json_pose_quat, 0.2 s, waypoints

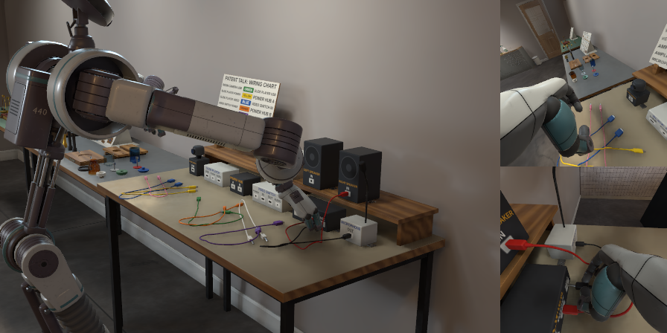R 767 -239 821, 48 9 -87, -20 -96 -21, 0, tips 23 42 133, 28 70 137, 9 56 78. L 572 512 1036, 25 0 -97, 0 -100 0, 20, tips 24 -30 134, 25 -87 135, 8 -54 93. Base. Camera -589 -1731 1571, 57 78 -26, 81 -59 0
{"right": {"position": [0.767, -0.239, 0.821], "rotation": [0.080, -0.959, 0.126, -0.242], "gripper": 0.000, "thumb": [0.023, 0.042, 0.133], "index": [0.028, 0.070, 0.137], "middle": [0.009, 0.056, 0.078]}, "left": {"position": [0.572, 0.512, 1.036], "rotation": [0.001, 0.992, -0.001, 0.125], "gripper": 0.020, "thumb": [0.024, -0.030, 0.134], "index": [0.025, -0.087, 0.135], "middle": [0.008, -0.054, 0.093]}, "base": [0.000, 0.000, 0.000]}

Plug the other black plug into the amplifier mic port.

{"right": {"position": [0.775, -0.239, 0.821], "thumb": [0.028, 0.071, 0.116], "index": [0.033, 0.041, 0.116]}, "left": {"position": [0.572, 0.511, 1.036], "middle": [0.008, -0.055, 0.093]}}
